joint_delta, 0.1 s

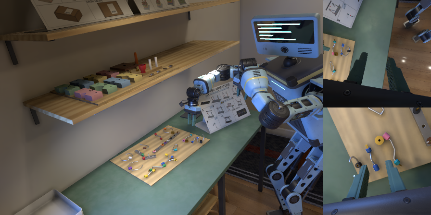R joints 114 28 -103 69 -81 63 7, 644 -164 133, 17 22 -96, 54 -83 -10, 32. L joints 114 27 -58 116 106 -96 -46, 373 35 372, -1 -38 -93, -66 70 -28, 36. Torso joints 437. Base. Camera 828 1302 916, 0 -92 -40, -99 5 -12

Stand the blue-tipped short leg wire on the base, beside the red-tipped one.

R474541507551509489423500 B500500500
